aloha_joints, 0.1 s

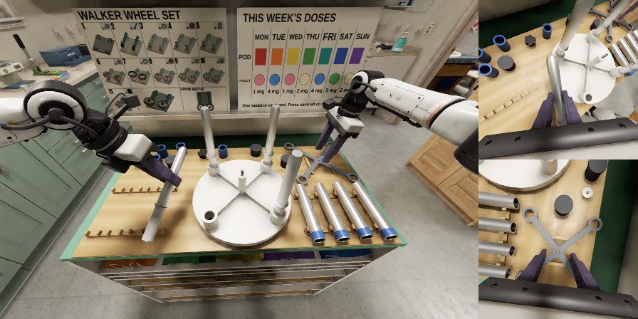R joints 89 35 -94 43 -80 85 -81, 617 -344 64, 0 12 -99, 100 -1 0, 60. L joints 90 59 -84 116 -84 72 33, 450 164 136, 16 -36 -92, -42 -87 27, 24. Torso joints 379. Base. Head -3 44. Camera 152 -4 492, 72 -3 -69, -5 -100 0
[1.574, 1.029, -1.474, 2.016, -1.460, 1.254, 0.576, 0.18, 1.555, 0.604, -1.634, 0.754, -1.404, 1.490, -1.421, 0.47, 0.379, 0.000, 0.000, 0.000, -0.048, 0.766]

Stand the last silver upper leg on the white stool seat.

[1.549, 1.094, -1.428, 2.086, -1.428, 1.163, 0.478, 0.00, 1.555, 0.605, -1.634, 0.755, -1.405, 1.490, -1.420, 0.47, 0.379, 0.000, 0.000, 0.000, -0.050, 0.763]
